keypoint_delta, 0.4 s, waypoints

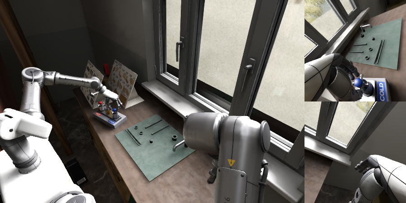R 193 466 308, 0 100 1, 96 0 27, 104, tips 9 -10 133, 25 112 135, 7 113 135, -11 113 131. L -319 778 1048, -2 100 0, -100 -2 8, 34, tips 14 -25 134, 26 -76 136, 6 -76 135, -11 -43 71. Base. Camera 1690, -3 57 82, 100 5 0

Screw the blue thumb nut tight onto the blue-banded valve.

R501501500 L499500498503500471501500529t500500500i500500500m500500500r500500500 B500500500
